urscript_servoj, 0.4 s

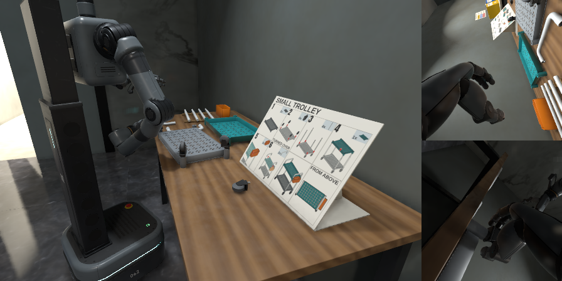R joints 12 35 -101 92 -89 -96 35, 295 -76 64, 86 -50 10, 49 86 9, 53, tips 17 15 123, 27 83 124, 6 87 124, -13 41 61. L joints -18 76 -23 133 18 17 -34, 469 163 245, 90 -31 -31, 22 93 -28, 61, tips 17 -8 123, 27 -85 125, 6 -86 125, -13 -40 66. Torso joints 645. Base. Camera -319 -1105 413, 65 68 -35, 72 -69 0
servoj([0.2076, 0.6161, -1.7693, 1.6135, -1.5542, -1.6831, 0.6037]) # right
rq_move(113) # right
set_thumb([0.017, 0.015, 0.123]) # right
set_index([0.027, 0.083, 0.124]) # right
set_middle([0.006, 0.087, 0.124]) # right
set_ring([-0.013, 0.041, 0.061]) # right
servoj([-0.3168, 1.3282, -0.4056, 2.3204, 0.3089, 0.2928, -0.5890]) # left
rq_move(92) # left
set_thumb([0.017, -0.008, 0.123]) # left
set_index([0.027, -0.085, 0.125]) # left
set_middle([0.006, -0.086, 0.125]) # left
set_ring([-0.013, -0.040, 0.066]) # left
set_torso([0.645])
set_base([0.000, 0.000, 0.0000])

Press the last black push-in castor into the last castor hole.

servoj([0.1992, 0.6364, -1.7780, 1.7226, -1.5789, -1.6947, 0.5125]) # right
rq_move(85) # right
set_thumb([0.017, 0.007, 0.123]) # right
set_index([0.027, 0.086, 0.125]) # right
set_middle([0.006, 0.090, 0.125]) # right
set_ring([-0.013, 0.040, 0.066]) # right
servoj([-0.3181, 1.3282, -0.4048, 2.3208, 0.3087, 0.2932, -0.5894]) # left
rq_move(91) # left
set_base([0.000, 0.000, -0.0002])
